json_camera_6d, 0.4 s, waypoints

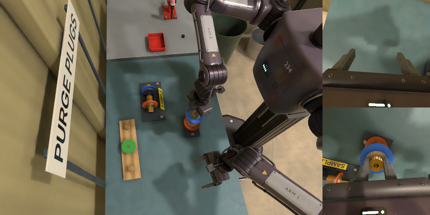R 156 23 945, -1 45 89, 47 79 -39, 29. L 166 277 877, -49 50 71, -26 -86 43, 95. Base. Camera 1819, 1 -45 -89
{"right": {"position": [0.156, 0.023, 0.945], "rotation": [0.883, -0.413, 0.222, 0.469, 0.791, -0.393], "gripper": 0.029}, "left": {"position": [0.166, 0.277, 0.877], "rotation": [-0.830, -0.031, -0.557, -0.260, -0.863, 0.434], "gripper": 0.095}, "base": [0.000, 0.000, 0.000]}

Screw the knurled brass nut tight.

{"right": {"position": [0.155, 0.023, 0.946], "rotation": [0.886, -0.408, 0.222, 0.464, 0.794, -0.392], "gripper": 0.047}, "left": {"position": [0.166, 0.277, 0.877], "rotation": [-0.830, -0.031, -0.557, -0.260, -0.863, 0.434], "gripper": 0.095}, "base": [0.000, 0.000, 0.000]}
